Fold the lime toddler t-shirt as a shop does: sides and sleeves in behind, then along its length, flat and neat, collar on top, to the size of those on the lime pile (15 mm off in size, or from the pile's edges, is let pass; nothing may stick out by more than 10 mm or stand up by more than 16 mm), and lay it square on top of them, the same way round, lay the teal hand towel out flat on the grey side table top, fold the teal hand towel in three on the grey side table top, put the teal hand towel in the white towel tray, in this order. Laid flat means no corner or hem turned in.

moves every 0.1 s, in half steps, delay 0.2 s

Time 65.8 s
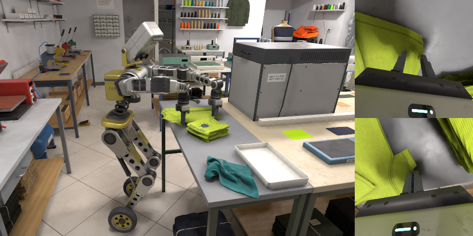C521 R513643590500600500521500402003e484568527 L564644618500600500522500402037e513584669

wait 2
L500504500
L500508500
L500510500
L500508500
L500508500
L500510500
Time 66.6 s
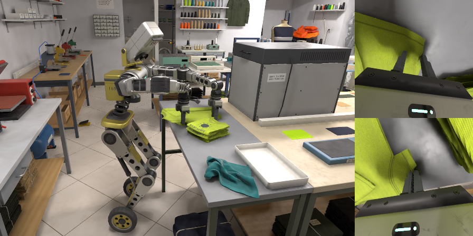C521 R513643590500600500521500402003e484568527 L564645618500600500522500402037e513585669

hold
R500502500501500502500
hold
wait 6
L500508500500500500495
hold
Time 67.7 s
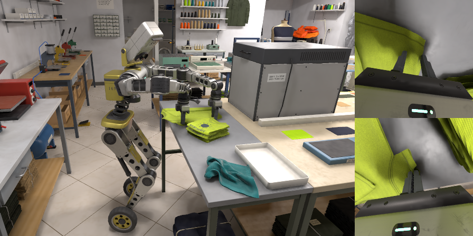C521 R513644590500600500521500402003e484569527 L564645618500600500522500402037e513585669

hold
hold
L500508500498500501494
hold
hold
L500510500
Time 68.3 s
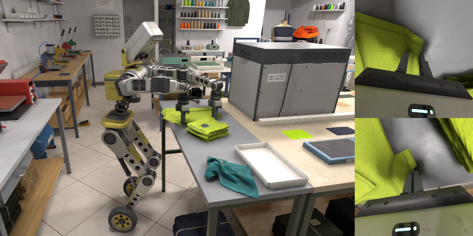C521 R513644590500600500521500402003e484568527 L564645618500600500522500402026e513585669

L500510500500500500495
hold
hold
L499508498
L499508498500500500494
hold
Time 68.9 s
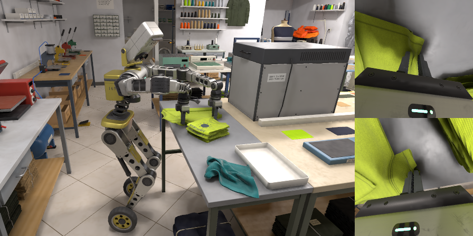C521 R513644590500600500521500402003e484568527 L564645618500600500522500402022e513585669

L500510500
hold
L500508500500500503494
hold
L500510500500500500500
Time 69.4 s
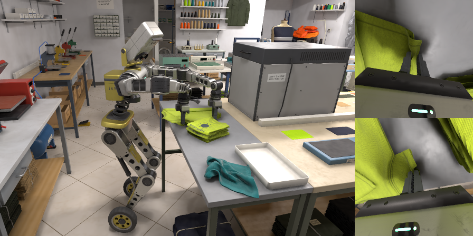C521 R513643590500600500521500402003e484568527 L564645618501600500522500402011e513585669

hold
L500510500500500500496
hold
hold
hold
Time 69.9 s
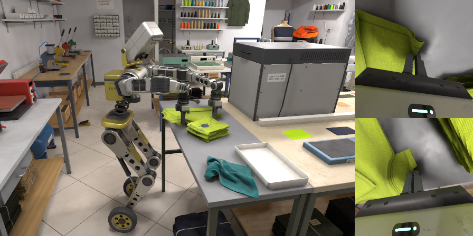C521 R513643590500600500521500402003e484568527 L564645618501600500522500402007e513585669

hold
L500508500
hold
L500510500
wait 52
R501494502 L498506501498500501500
R501488504499500498500 L498504501497500500500
R501476507496500498500 L500498500494500499500
R499466511493500498500 L500492503492500499500
R497462515492500499500 L501488504489502499500
R497460518492500499500 L500486503487502497495
R495464519492500499500 L500484503487500497500
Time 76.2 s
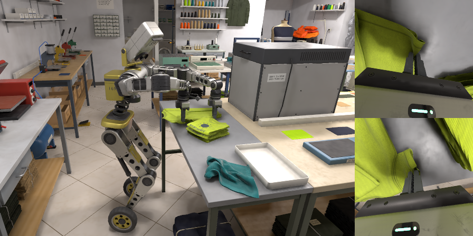C521 R513639591501600497521497402003e484566529 L564645618501600496522496403006e514584673

R496468521490502498500e512468531 L500486503487500497500
R496472524490502498500 L500488503486502499500
R497474525492500499500 L499490506486502499500
R496476527492500499500 L499490506487500497500
R494478528490502498500 L500490503489500499500
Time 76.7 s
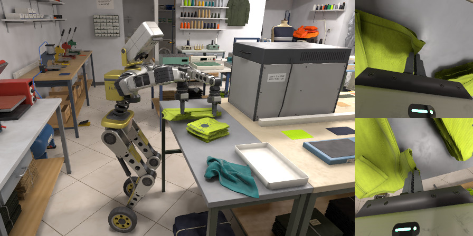C521 R512629597503599488520488403003e488558537 L564641619503599484520484403004e516583683

R494482531490502498500 L500490503487502497500
R497484531492500499500 L498492504487502497500
R494488531492500499500 L499492506487500497500
R494490531490502498500 L499492506486500499500
R495492532490500498500 L499494506486502499500
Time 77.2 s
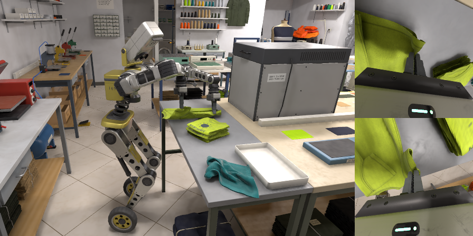C521 R510623606504598479520479404003e493552550 L564638621505596472519471406004e515584693

R494494533490500498500 L499496506487502497500
R494498533490500498500 L498496504487500497500
R495500532490502498500 L499498506487500497500
R495502532492502499500e505492550 L499498506487500497500
R495502532492500499500 L499498506487502497500
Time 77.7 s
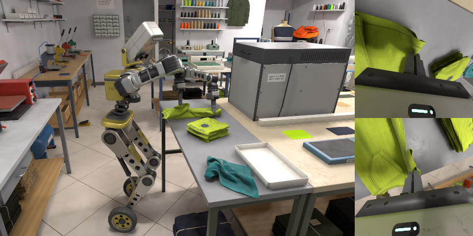C521 R509621614506595471519470406003e495550561 L563636622507592461518461410004e515586700

R495506532490500498500 L498500504489502499500e493508523
R494510531490500498500 L501502504489500499500
R493514529492500499500 L501502504487500497500
R494514528493502498500 L498502504487502497500
R496516527492502496500 L498504504487502497500
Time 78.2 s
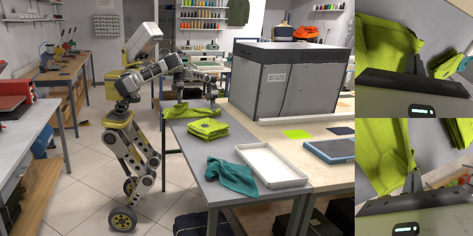C521 R507623623507592462517461410003e497550577 L563636623509586450516450415004e513590707

R496520527490500498500 L500504503487500497500
R497524525490500498500 L501506504486500499500
R496528524492500499500 L500508503487502497500
R496532521494500499500 L500510503492500499500
R497534518496500498500 L500512503494500499500
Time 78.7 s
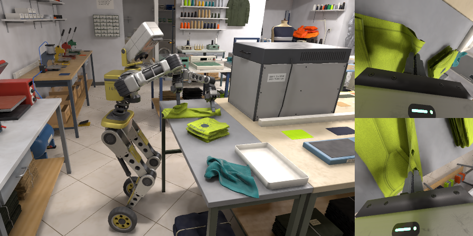C521 R506628630509588454515453413003e498554590 L563637625510579440514439422004e511594713

R497536515 L500512503
R497534513 L498510501497500500500
R499526508500500500500 L500508500
R501516504
L500502500
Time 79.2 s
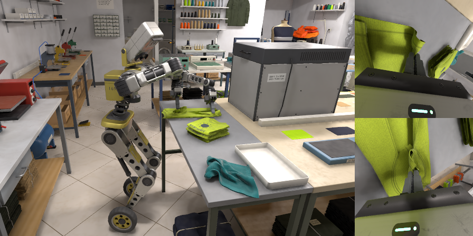C521 R505637635509587452515451414003e499559595 L563640625510577437513436424004e510597714

R500502500
hold
hold
R499500498501502502510 L500500503506500501510
R499500498504502502512 L500500503511500501511
R500500500504500502500 L501500502513500500500
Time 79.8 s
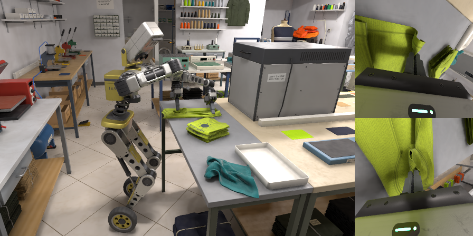C521 R505639635509587452515451414003e499561596 L563641625510577437514436424004e510597714

R500500500506500501505 L501502502514500501506
R500500500508500501500 L500502503515500503500
R500500500510500502500e502492483 L498500501517502502500e509476480
R500502500514500504500 L498502501521502504500
R500504500518502503503 L501502504524500504500
